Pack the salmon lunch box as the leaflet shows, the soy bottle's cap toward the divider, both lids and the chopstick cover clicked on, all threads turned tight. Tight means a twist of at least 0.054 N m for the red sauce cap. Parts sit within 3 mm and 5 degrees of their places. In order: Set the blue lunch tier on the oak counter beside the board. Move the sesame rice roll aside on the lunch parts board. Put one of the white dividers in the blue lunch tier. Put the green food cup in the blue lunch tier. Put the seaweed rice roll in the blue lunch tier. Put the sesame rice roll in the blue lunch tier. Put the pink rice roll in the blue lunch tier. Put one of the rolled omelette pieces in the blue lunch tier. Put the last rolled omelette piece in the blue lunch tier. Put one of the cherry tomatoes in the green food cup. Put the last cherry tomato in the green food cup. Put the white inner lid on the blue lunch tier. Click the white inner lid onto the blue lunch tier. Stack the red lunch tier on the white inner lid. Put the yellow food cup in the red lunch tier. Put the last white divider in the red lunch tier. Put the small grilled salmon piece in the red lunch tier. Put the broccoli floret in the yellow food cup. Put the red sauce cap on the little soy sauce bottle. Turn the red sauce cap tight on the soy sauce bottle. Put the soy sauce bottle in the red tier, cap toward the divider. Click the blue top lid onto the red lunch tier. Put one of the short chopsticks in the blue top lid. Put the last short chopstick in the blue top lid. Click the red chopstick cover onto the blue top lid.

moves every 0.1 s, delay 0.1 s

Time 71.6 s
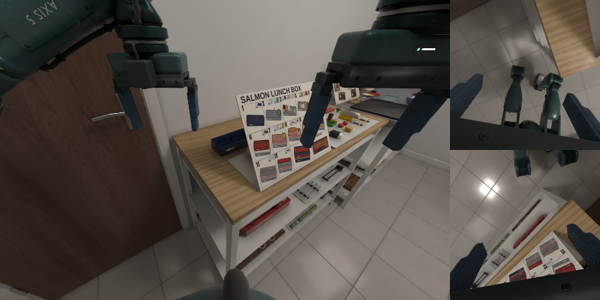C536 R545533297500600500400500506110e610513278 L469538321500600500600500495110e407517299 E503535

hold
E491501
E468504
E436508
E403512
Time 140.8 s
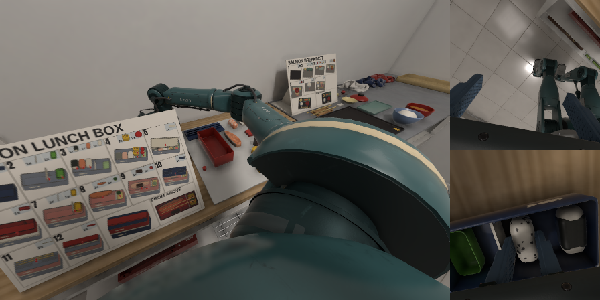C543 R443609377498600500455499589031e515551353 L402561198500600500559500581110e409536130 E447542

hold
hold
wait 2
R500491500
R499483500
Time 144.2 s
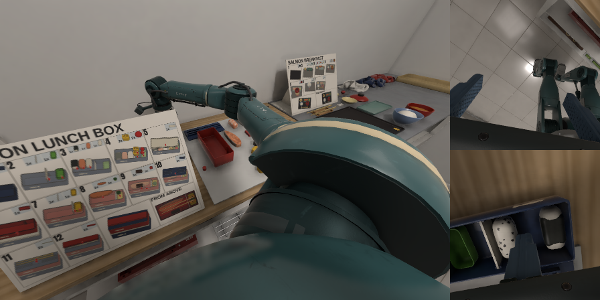C543 R441602382499600500456500590000e511548353 L402561198500600500559500581110e409536130 E447542

R531484517500520500500
R543491523500526500500
R547497524500529500540
R549500525500531500500e538495503
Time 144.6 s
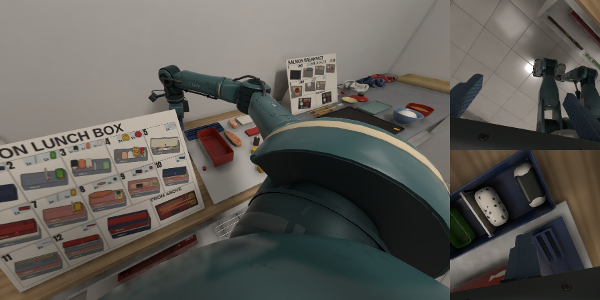C543 R455597390499600500484499599000e520547355 L402561198500600500559500581110e408536130 E447542

R549500525499531500500e534495501
R549499525499531500500
R548499525500530500500
R549499525500530499500
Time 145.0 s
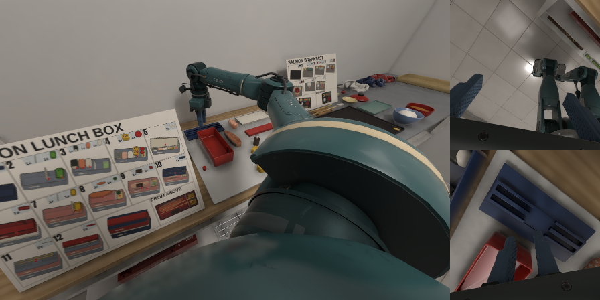C543 R479597402499600500536500593033e539545355 L402561198500600500559500581110e408536130 E447542

R549499525500531499500
R549500525500531500500
R548501525500530500500
R544507523500527500500
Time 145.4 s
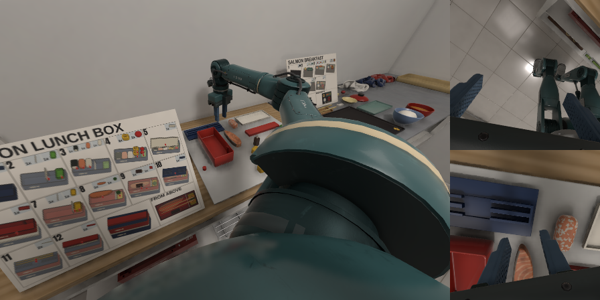C543 R500597413499600501574500567040e547545354 L402561198500600500559500581110e408536130 E447542

R536513519500523500500
R522510511500514500500
R507504504
hold
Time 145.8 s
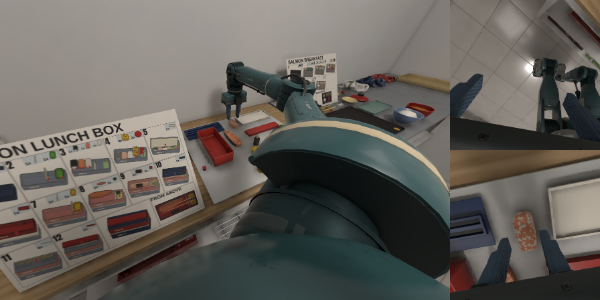C543 R510600418499600500587501549040e549546353 L402561198500600500559500581110e408536130 E447542

hold
R500508499500501499500
R501516498
R500517498500501500500
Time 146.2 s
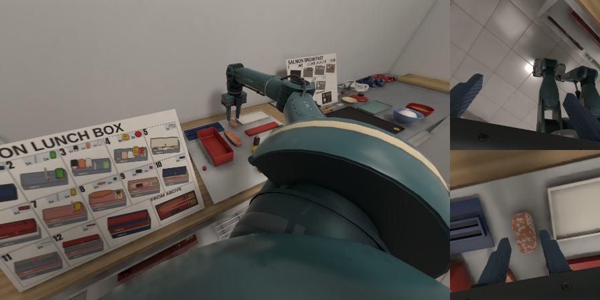C543 R510603418500600501588500548040e549546353 L402561198500600500559500581110e408536131 E447542

R500514499
R500508500
hold
hold
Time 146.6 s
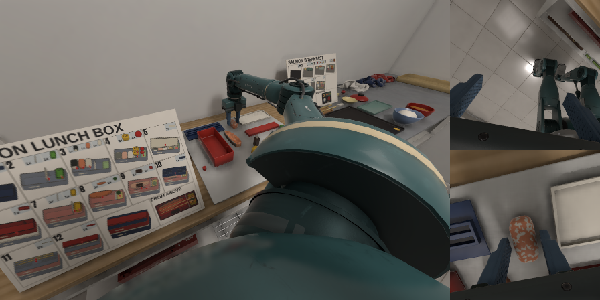C543 R510608418500600501588500548040e549548353 L402561198500600500559500581110e408536130 E447542

R500500500500500500487
hold
hold
hold
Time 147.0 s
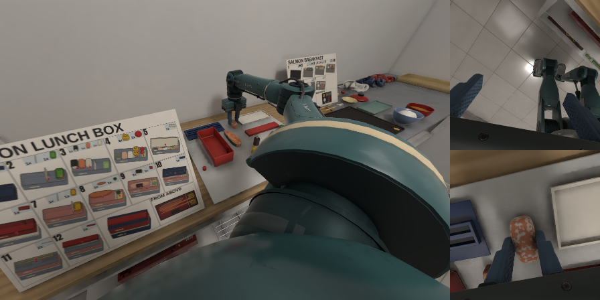C543 R510608418500600501588500548028e549548353 L402561198500600500559500581110e408536130 E447542

hold
hold
R500494500
R499486499500499500500
R494471497500496500500
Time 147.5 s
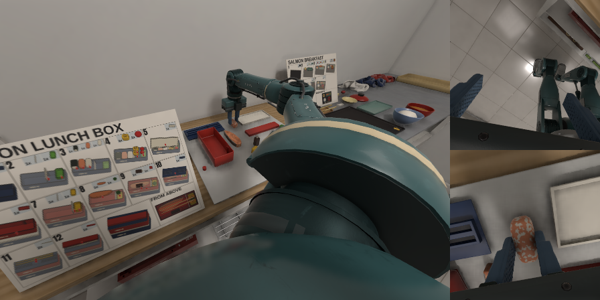C543 R510605418500600501588500548028e550547353 L402561198500600500559500581110e408536130 E447542

R486461493500491500500
R473467487500483500500
R461481481500476500500
R454492478500472500500
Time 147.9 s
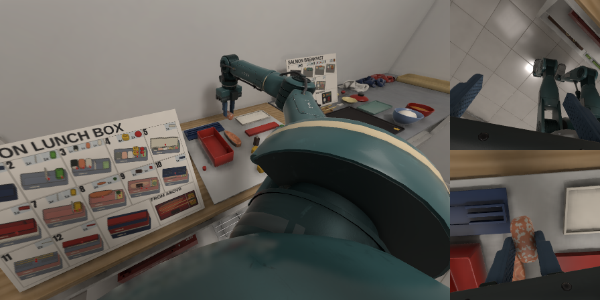C543 R499592412499600501574500567028e547544354 L402561198500600500559500581110e408536131 E447542

R453497477500471500500
R453500477500470500500
R453500477500470500500e475497504
R452500477500471500500
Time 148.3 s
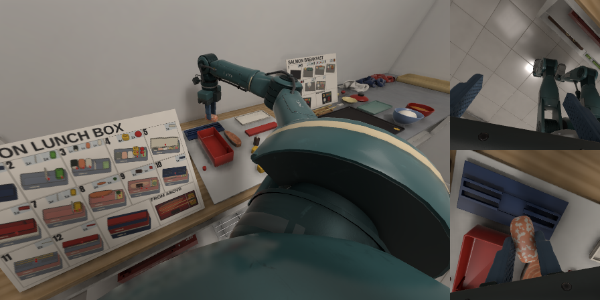C543 R479592402500600500537500593028e538544355 L402561198500600500559500581110e408536130 E447542

R452500478500471500500
R453501477500470500500
R453500477500471500500
R453499477500471501500
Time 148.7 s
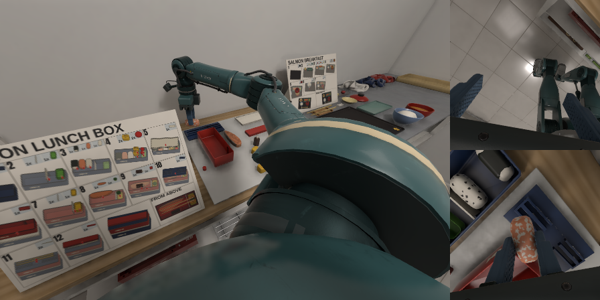C543 R458592392500600500494500600028e524544355 L402561198500600500559500581110e408536130 E447542

R454501478500471501500
R460511481500475500500
R469519485500481500500
R483515492500490500500
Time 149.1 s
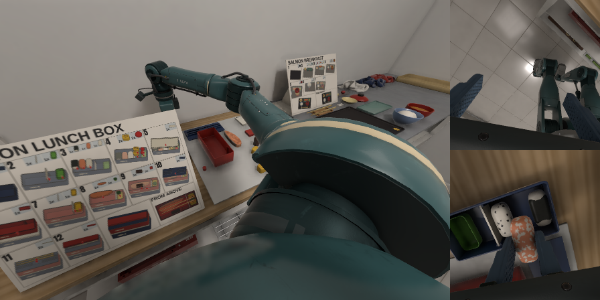C543 R441596384500600500458500591028e510545353 L402561198500600500559500581110e409536130 E447542

hold
R500500500500500501500
R501500500
hold
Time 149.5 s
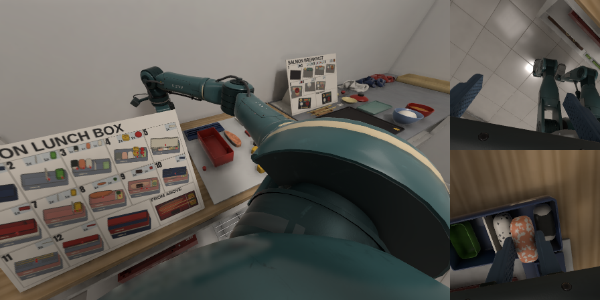C543 R439597383499600500455500589028e508546352 L402561198500600500559500581110e408536130 E447542

hold
R500507500
R500514499
R500517500
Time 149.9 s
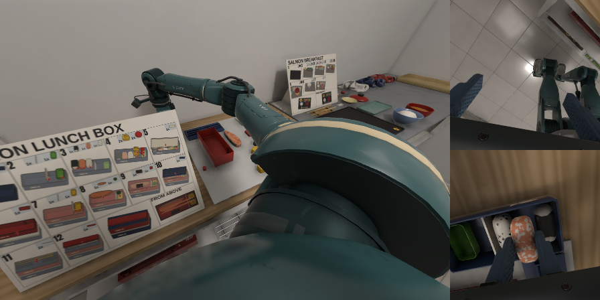C543 R439600383499600500455500589028e509547352 L402561198500600500559500581110e409536130 E447542

R500516500
R500512500
R500507500
R500504500
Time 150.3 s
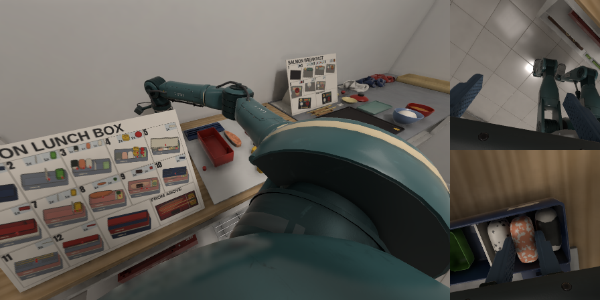C543 R440606383499600500455500589028e509550352 L402561198500600500559500581110e409536130 E447542

R500501500500500500503
hold
hold
R500500500
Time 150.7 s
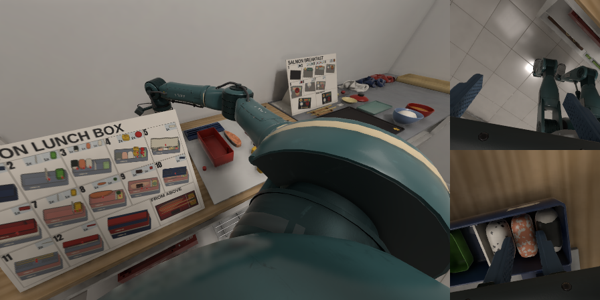C543 R439606383499600500455500589031e509550352 L402561198500600500559500581110e409536130 E447542

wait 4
R500490500
R502479499
R509471496
R519472492
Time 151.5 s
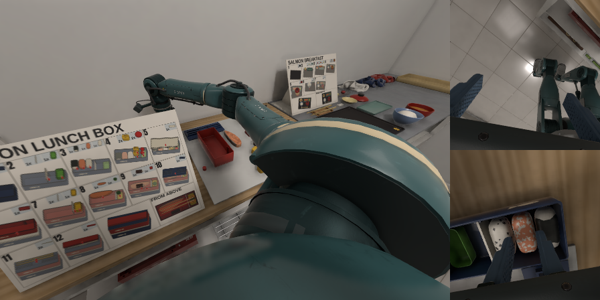C543 R440600383499600500455500589031e511547353 L402561198500600500559500581110e409536130 E447542

R532482486500499500500
R543494482500499499503
R548500480500500499500
R549501479
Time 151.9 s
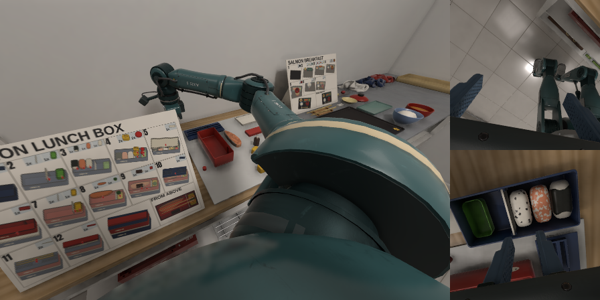C543 R455594376499600501455499589034e531546355 L402561198500600500559500581110e409536130 E447542

R549501478
R549501478
R549500479
R549500479
